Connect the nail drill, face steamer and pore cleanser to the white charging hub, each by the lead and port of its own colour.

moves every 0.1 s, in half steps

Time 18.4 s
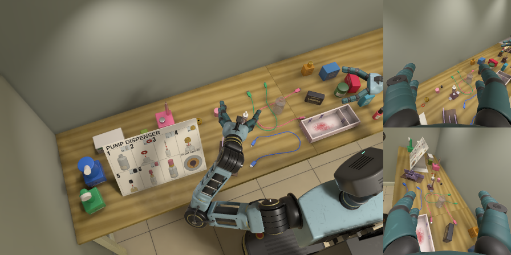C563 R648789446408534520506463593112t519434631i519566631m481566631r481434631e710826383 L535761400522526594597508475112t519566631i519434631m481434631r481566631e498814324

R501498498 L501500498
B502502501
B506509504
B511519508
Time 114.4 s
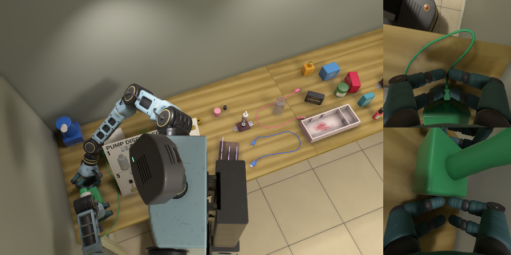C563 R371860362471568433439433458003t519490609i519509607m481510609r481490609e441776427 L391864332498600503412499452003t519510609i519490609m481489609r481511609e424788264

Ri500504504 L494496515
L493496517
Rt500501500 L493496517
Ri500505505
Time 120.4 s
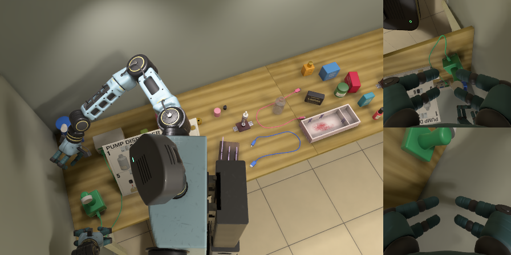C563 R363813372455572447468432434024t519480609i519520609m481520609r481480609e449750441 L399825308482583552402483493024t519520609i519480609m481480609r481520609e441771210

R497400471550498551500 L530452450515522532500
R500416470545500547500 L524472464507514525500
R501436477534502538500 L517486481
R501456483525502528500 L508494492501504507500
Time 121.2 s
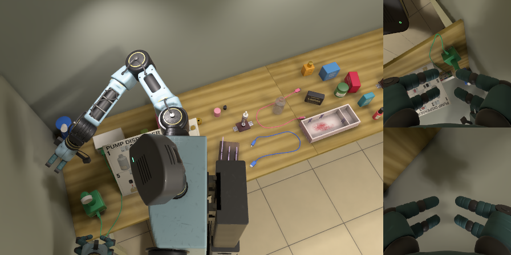C563 R362796367432567469488449415024t519480609i519520609m481520609r481480609e448745441 L403818301475576560405468502024t519520609i519480609m481480609r481520609e451763201

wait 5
R502500501
hold
hold
B499500498
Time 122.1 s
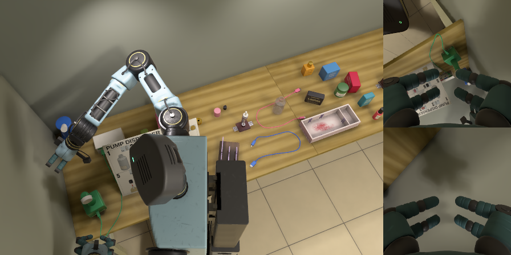C563 R362796367432567469489449415024t519480609i519520609m481520609r481480609e448745441 L403818301475576560405468502024t519520609i519480609m481480609r481520609e451763201

B498499493
B495497486
B492495478
L505498504 B489494470
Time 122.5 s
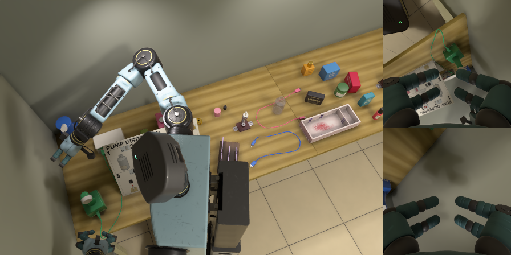C563 R367796374431567472484449415024t519480609i519520609m481520609r481480609e455745444 L405819307478576561406468507024t519520609i519480609m481480609r481520609e449763204

B486492462
B484491455
B481490449
B479489443
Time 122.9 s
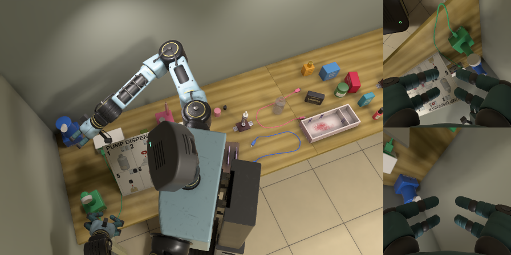C563 R380796392428567480475449418024t519480609i519520609m481520609r481480609e478745451 L410818321485576563407468518024t519520609i519480609m481480609r481520609e441763214

B477488437
B475487431
B473487427
B472486423
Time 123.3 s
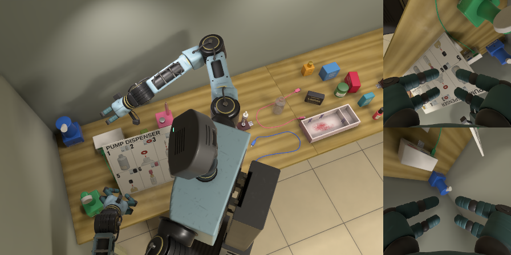C563 R411796421426567497457449426024t519480609i519520609m481520609r481480609e514745457 L424818345500576564413468538024t519520609i519480609m481480609r481520609e432763232

B471485420
B469485417
B468485415
B468485414
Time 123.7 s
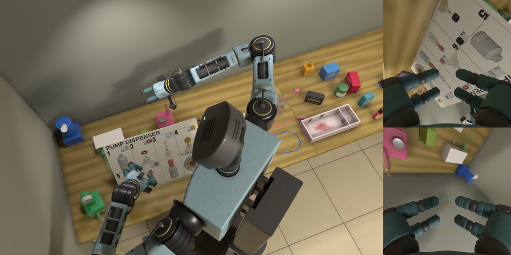C563 R452796444427567515440449438024t519480609i519520609m481520609r481480609e559745454 L446818367515576563425468558024t519520609i519480609m481480609r481520609e426763255

B468484413
B468484413
B468484414
B469485416
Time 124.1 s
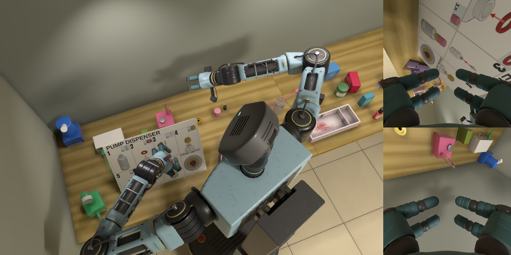C563 R498796457433567533427449455024t519480609i519520609m481520609r481480609e605745439 L473818384531576557442468575024t519520609i519480609m481480609r481520609e425763280

B470485418
B471486421
B472486425
B474487430
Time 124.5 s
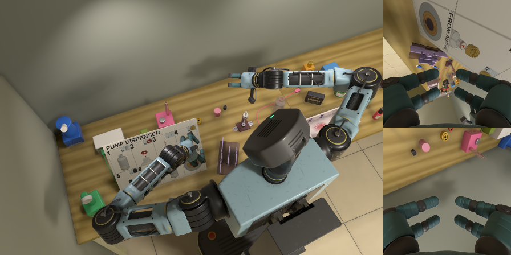C563 R541796458442567547419449473024t519480609i519520609m481520609r481480609e642745416 L500818392543576548461468586024t519520609i519480609m481480609r481520609e431763303

B476488434
B478489440
B481489446
B483490452
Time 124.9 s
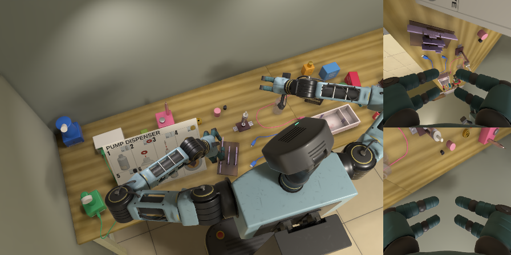C563 R573796452451567556415449487024t519480609i519520609m481520609r481480609e666745393 L522818395550576540476468591024t519520609i519480609m481480609r481520609e438763319

B485492459
B488494466
B491495474
B493496481
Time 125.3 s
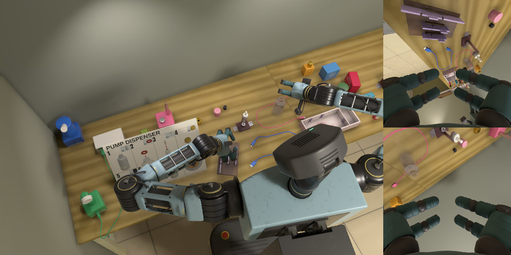C563 R590796447457567561414449495024t519480609i519520609m481520609r481480609e678745378 L533818394554576536484468593024t519520609i519480609m481480609r481520609e444763328

B496498489
hold
hold
hold
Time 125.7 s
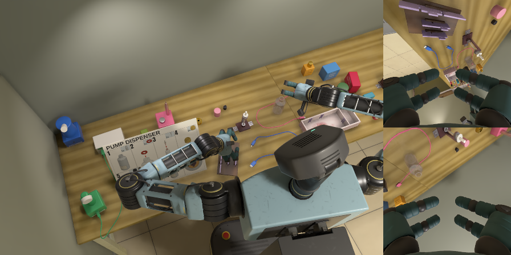C563 R592796447457567561414449496024t519480609i519520609m481520609r481480609e680745375 L535818395554576535486468594024t519520609i519480609m481480609r481520609e445763330

hold
hold
hold
hold
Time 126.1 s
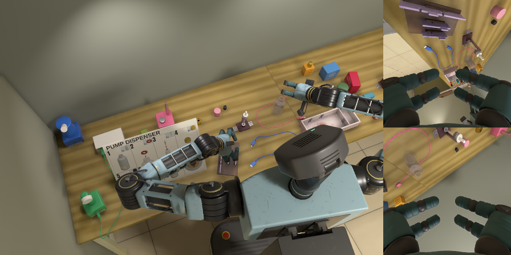C563 R592796446457567561414449496024t519480609i519520609m481520609r481480609e680745375 L535818394554576535486468593024t519520609i519480609m481480609r481520609e445763329

hold
hold
R497504492501494498500
R495512485500488494500
R490528472503474488500
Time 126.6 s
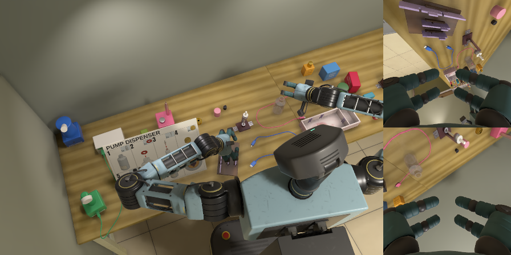C563 R591797446457567560414450494024t519480609i519520609m481520609r481480609e680745375 L535818394554576535486468593024t519520609i519480609m481480609r481520609e445763329

R485544459504460480500
R478560445505446474500
R472570434505434467500
R470578427504428465500
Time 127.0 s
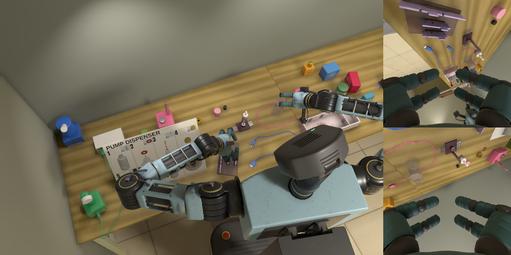C563 R588805438451571550413461471024t519480609i519520609m481520609r481480609e680746375 L535818394554576535486468593024t519520609i519480609m481480609r481520609e445763329

R467580423505424463500
R467582423505422463500
R467582423505422463500e460498544
R467580425505422463500
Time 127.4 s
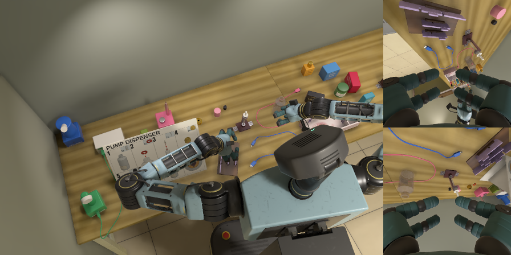C563 R583818426450580532426479436024t519480609i519520609m481520609r481480609e676747379 L535818394554576535486468593024t519520609i519480609m481480609r481520609e445763329

R466578427505424463500
R467576430507424464500
R468574432507422464500t500499500m500501500
R468572437507422464500
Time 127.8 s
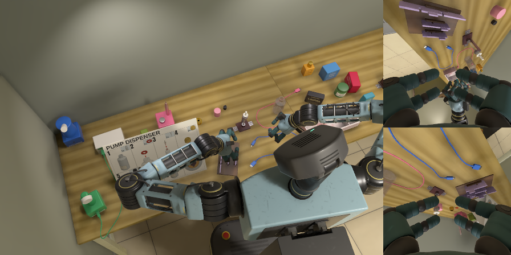C563 R578831415457589515456494410024t519480609i519520609m481520609r481480609e667747387 L535818394554576535485468593024t519520609i519480609m481480609r481520609e445763329

R468568441507422464500
R469564446508424465500e404502553
R469562450508424465500e402502547
R470556457510422467500
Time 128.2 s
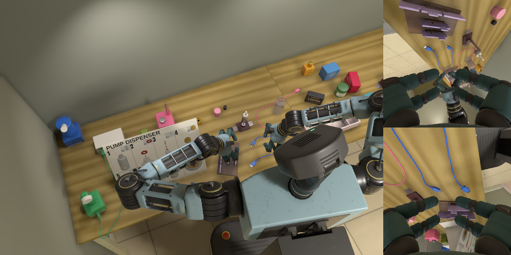C563 R573842406471596503496502400025t519479609i519520609m481521609r481480609e653748396 L535818394554576535485468593024t519520609i519480609m481480609r481520609e445763329

R471552462510422467500
R471548466510422467500
R472546469510422467500
R475544472511424470500
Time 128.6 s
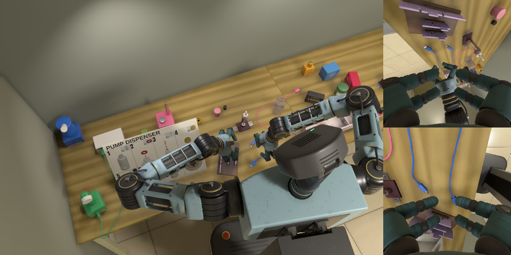C563 R569850401488599500539504408025t519479609i519520609m481521609r481480609e637750400 L535818394554576535485468593024t519520609i519480609m481480609r481520609e445763329

R476540475509430473500
R483530480507444479500
R487522484504460484500
R493512491504478491500
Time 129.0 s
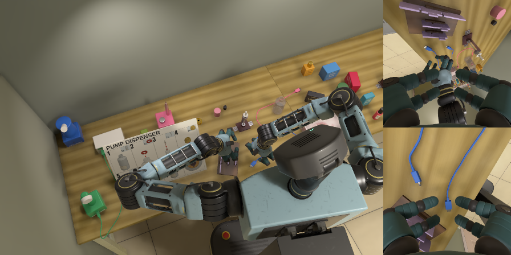C563 R566856397501600502567500426025t519479609i519520609m481521609r481480609e625753401 L534818394554576535485468593024t519520609i519480609m481480609r481520609e445763329

hold
hold
hold
hold
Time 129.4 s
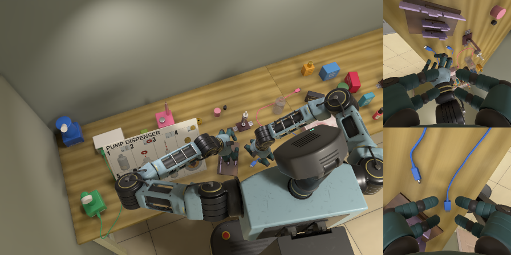C563 R565857397503600503571500429025t519479609i519520609m481521609r481480609e623753401 L534818394554576535485468593024t519520609i519480609m481480609r481520609e445763329

R503510499
R501522498500498500500
R501544498e499544491
R501558498500496500500e504562486
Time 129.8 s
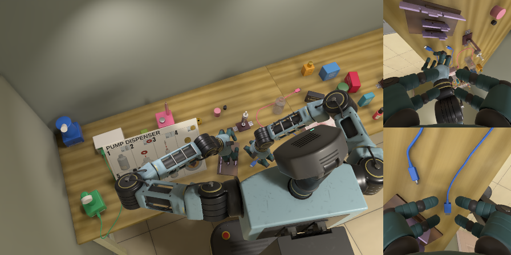C563 R565861397503600503571500430025t519479609i519520609m481521609r481480609e622756400 L534818394554576535485468593024t519520609i519480609m481480609r481520609e445763329

R503558499
R503550499
R503536499
R501528498
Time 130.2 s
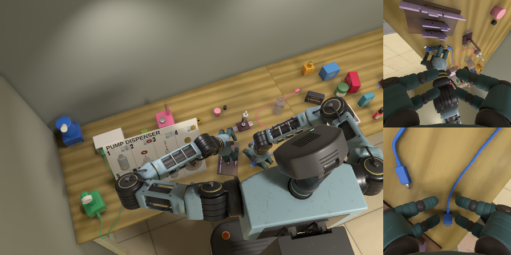C563 R565869397503600503572499431025t519479609i519520609m481521609r481480609e622764398 L534818394554576535485468593024t519520609i519480609m481480609r481520609e445763329

hold
hold
R503502499
hold
Rt500505500i500495500m500495500r500505500
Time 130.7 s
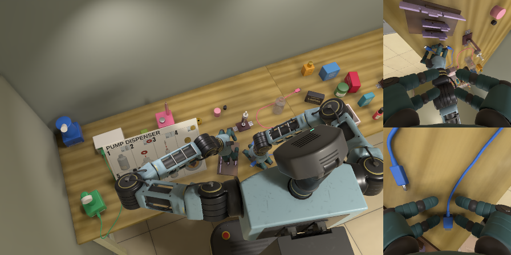C563 R565870397503600503572500431025t519479609i519520609m481521609r481480609e621765398 L534818394554576535485468593024t519520609i519480609m481480609r481520609e445763329

hold
Rt500505500i500495500m500495500r500505500
Rt500505500i500495500m500495500r500505500
Rt500505500i500495500m500495500r500505500
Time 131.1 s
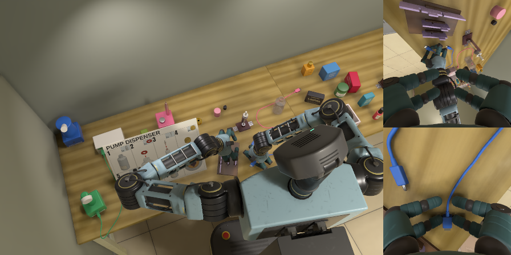C563 R565870397503600503572500431012t519486609i519514609m481515609r481485609e622765398 L534818394554576535485468593024t519520609i519480609m481480609r481520609e445763329

Rt500505500i500495500m500500499r500499500
Rt500505500i500495500m500501500r500499500
Rt500505500i500495500m500501499r500499499
Rt500505500i500495500
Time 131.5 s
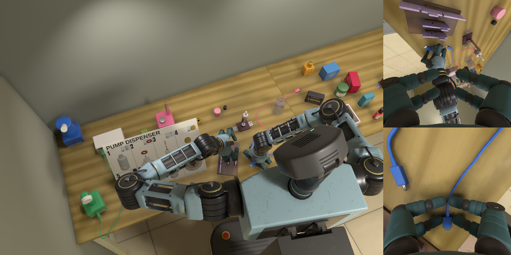C563 R565870397503600503572500431000t519492610i519509609m481516609r481485609e622765398 L534818394554576535485468593024t519520609i519480609m481480609r481520609e445763329

Rt500505500i500495500
Rt500505500i500495500
Rt500506499i500495499
Ri500494499
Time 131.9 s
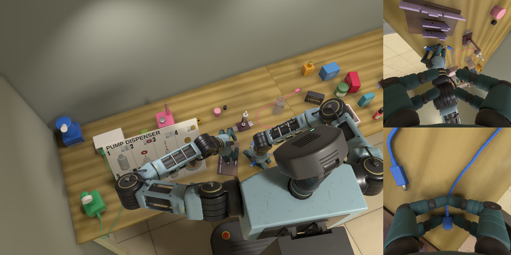C563 R565870397503600503572500430000t519495611i519507611m481516609r481484609e622765398 L534818394554576535485468593024t519520609i519480609m481480609r481520609e445763329

hold
Rt500503497i500497497m500498499r500502499
Rt500505496i500494495m500495498r500505498
hold
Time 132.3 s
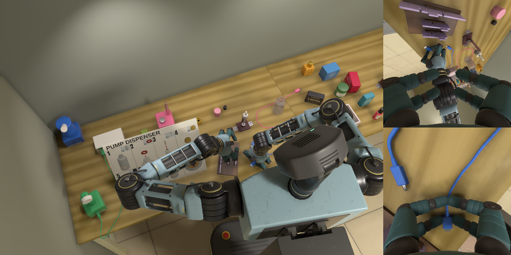C563 R565870397503600503572500431000t519496611i519507610m481515609r481486609e621765398 L534818394554576535485468593024t519520609i519480609m481480609r481520609e445763329

Rt500505496m500496498r500504498
hold
R503498499t500504496i500494496
R501492498t500500497i500498497m500496499r500504499
R501486498t500496498i500501498m500495500r500504500
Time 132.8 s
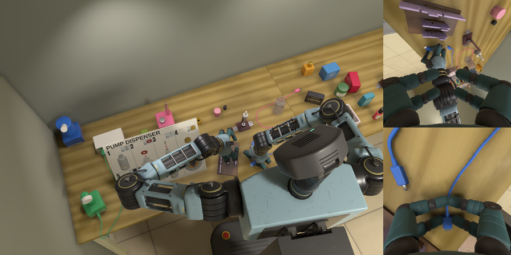C563 R565870397503600503572500431000t519495610i519507610m481515609r481486609e622765398 L534818394554576535485468593024t519520609i519480609m481480609r481520609e445763329

R501478498t500495499i500503499r500505500
R503468499m500494500
R503454499m500493498r500506498
R503450499m500492497r500507497
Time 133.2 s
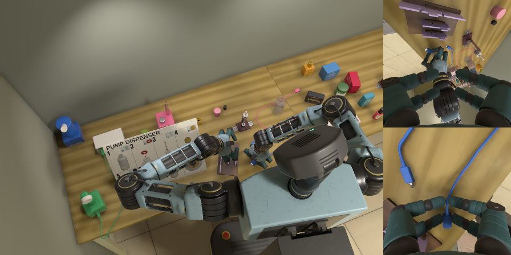C563 R565864397503600503572500430003t519490609i519510609m481514612r481486611e623762399 L534818394554576535485468593024t519520609i519480609m481480609r481520609e445763329

R501452498m500492496r500508497
R503466499m500491496r500509496
R501480498m500491495r500510495
Rm500490494r500511494
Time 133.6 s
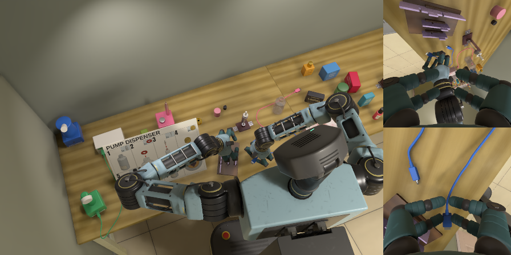C563 R565859397503600503572500430003t519490609i519510609m481514612r481486612e625759400 L534818394554576535485468593024t519520609i519480609m481480609r481520609e445763329

Rm500489493r500511493
Rm500489492r500512493
Rm500488492r500512492
Rm500487491r500513491
R505498493498502504500m500487490r500513490 L505500498501504503500
R509496489497504507500m500486490r500514490 L510502498502512505500
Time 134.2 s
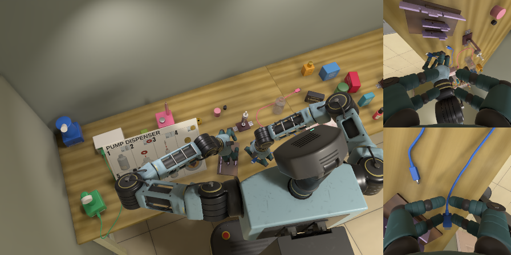C563 R565859397503600503572500430003t519490609i519510609m481514612r481486612e625759400 L535818394554576535486467594024t519520609i519480609m481480609r481520609e445763330

R517494475492512514500m500486489r500514489 L519504497504526510500
R527492457484522523500m500485489r500515489 L528508495507544518500
R540488437476532536500m500485488r500515488 L538512497511562526500
R550486419470542546500m500484487r500516487 L547516496513574531500
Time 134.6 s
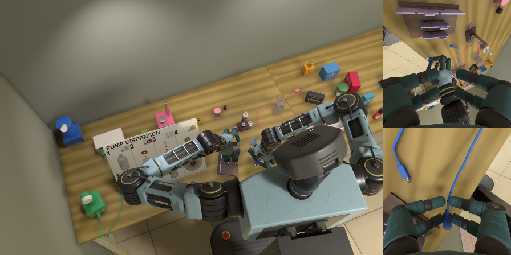C563 R568858392492600496565502424003t519490609i519510609m481513612r481487612e635759399 L538820394554580527507464593024t519520609i519480609m481480609r481520609e447765335

R554482414466546549500 L552520500515580532500
R551482415467544547500m500483486r500517486 L553522503515582532500
R541484428472536540500m500483485 L551526508515582532500
R530488445479528530500m500482485r500518485 L548530514516582533500
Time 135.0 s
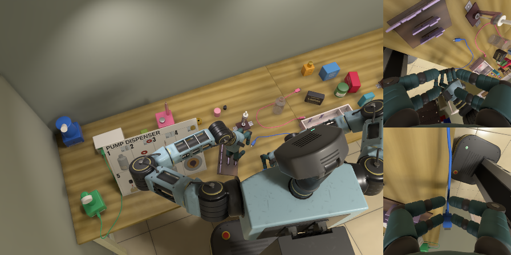C563 R576856379466593485545502411003t519490609i519510609m481513611r481487611e657761392 L546824394548587510552463577024t519520609i519480609m481480609r481520609e455769348

R517492464487518521500m500482484r500518484 L546536519516582533500t500499499i500502499m500502499r500498499e576504593
Rr500519484 L545540528517582531500t500496498i500506497m500506497r500494497
Rm500481483r500519483 L546546535517582531500t500498500i500503499m500503499r500497499
R502500494 L545552543518584529500t500496498i500506497m500506497r500494497
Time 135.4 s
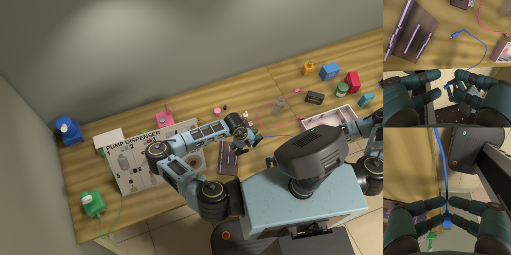C563 R578854375457588483537500407003t519490609i519510609m481513611r481487611e664762387 L553830398534594500585469543018t519518608i519484608m481484608r481516608e467770362

Rm500480482r500520482 L545560554519584527500t500501501i500498501m500498501r500502501
Rm500480481 L543568564519584527500t500501501
Rr500520481 L542574574520582526500i500496502
Rm500479480r500521480 L541580583521584526500
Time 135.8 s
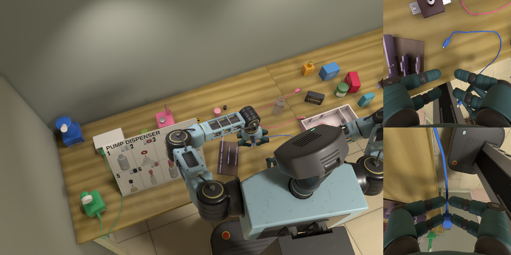C563 R578855374456588483537500407003t519490609i519510609m481513611r481487611e664762387 L559841408518598496598482497019t519518609i519483608m481483608r481518608e484771373

L537580583520580524500m500499501r500501501
Rm500479479r500521479 L533574577519574521500
Rm500478479r500522479 L527562564517560516500
Rm500478478r500522478 L519544547512544512500
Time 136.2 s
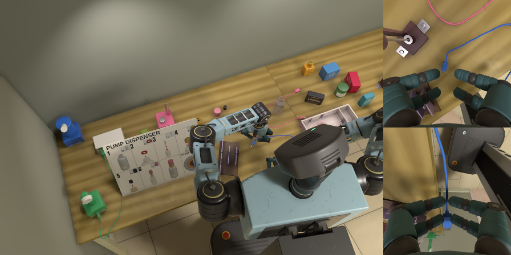C563 R578855375456588483537500407003t519490609i519510609m481513611r481487611e664762387 L565853420505600500590495457021t519518609i519482609m481482609r481518609e504772377

L512528529509528508500
Rm500477477r500523477
hold
Rm500477476r500523476 L498502499503502499500
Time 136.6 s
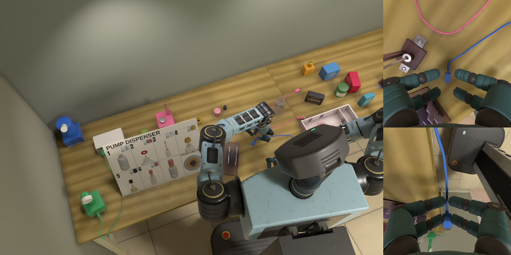C563 R578855374456588483537500407003t519490609i519510609m481513611r481487611e664762387 L566856424502600503584500446021t519518609i519482609m481482609r481519609e510773377

Rm500477475r500524475
Rm500476475
Rm500476474r500524474
hold
hold
R497500497 L496498498
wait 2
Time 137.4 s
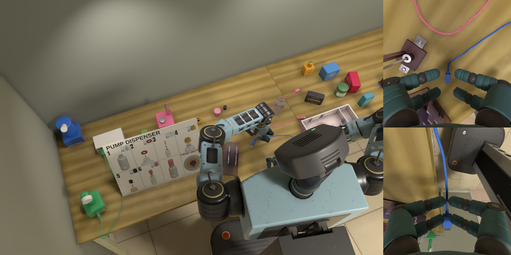C563 R578855374456588483537500407003t519490609i519510609m481513611r481487611e664762387 L566857424502600504584500446021t519518609i519482609m481482609r481519609e510773377

hold
L499510497
L500522496
L500542494500502500500
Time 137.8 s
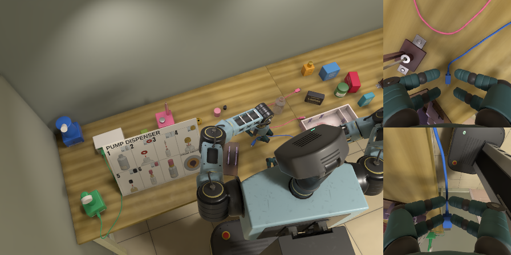C563 R578855374456588483537500407003t519490609i519510609m481513611r481487611e664762387 L566859424502600504584500446021t519518609i519482609m481482609r481519609e510774376

L502556494
L502558494
L502548496500502500500
L500536496
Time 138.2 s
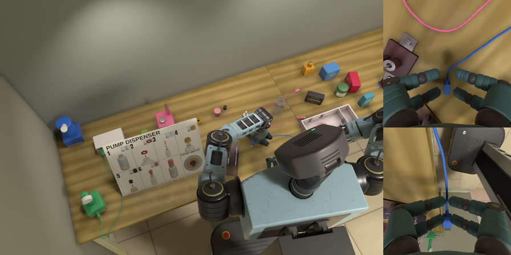C563 R578855374456588483537500407003t519490609i519510609m481513611r481487611e664762387 L567867424502600503583500445021t519518609i519482609m481482609r481519609e516778374

L499526497
L497518497
hold
hold
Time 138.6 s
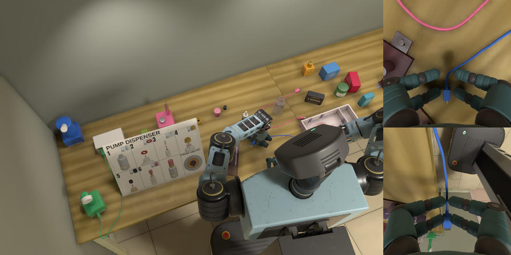C563 R578855374456588483537500407003t519490609i519510609m481513611r481487611e664762387 L567870424502600503583500444021t519518609i519482609m481482609r481519609e519779373

hold
Lt500495500i500505500m500505500r500495500
hold
Lt500495500i500505500m500505500r500495500
Lt500495500i500505500m500505500r500495500
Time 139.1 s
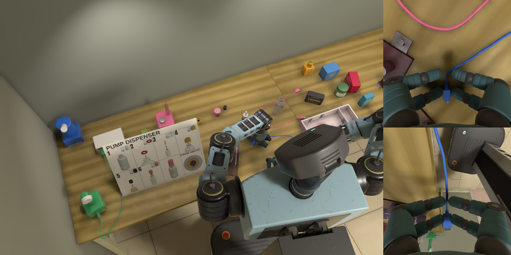C563 R578855374456588483537500407003t519490609i519510609m481513611r481487611e664762387 L567870424502600503583500444012t519514609i519486609m481486609r481514609e519779373

Lt500495500i500505500m500505500r500495500
Lt500495500i500505500m500499500r500501500
Lt500495500i500505500m500499500r500501500
Lt500495500i500505500
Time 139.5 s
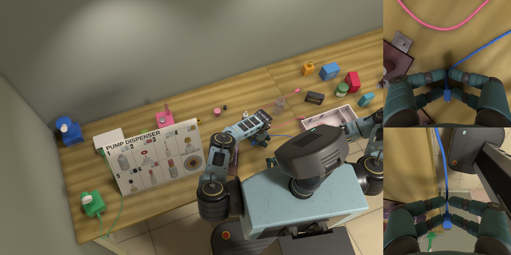C563 R578855374456588483537500407003t519490609i519510609m481513611r481487611e664762387 L567870424502600503583500444001t519508609i519491609m481486609r481514609e519779373

Lt500495500i500505500
Lt500495500i500505500
Lt500494499i500506499
Lt500496499
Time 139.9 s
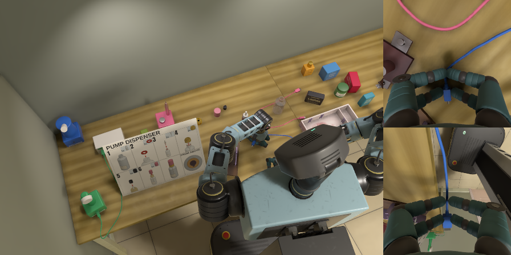C563 R578855374456588483537500407003t519490609i519510609m481513611r481487611e664762387 L567870424502600503583500444000t519505611i519493611m481486609r481514609e519779373

Lt500498497i500503497m500501499r500499499
Lt500496496i500506495m500504498r500496498
Lt500495496i500507495m500505497r500495497
hold
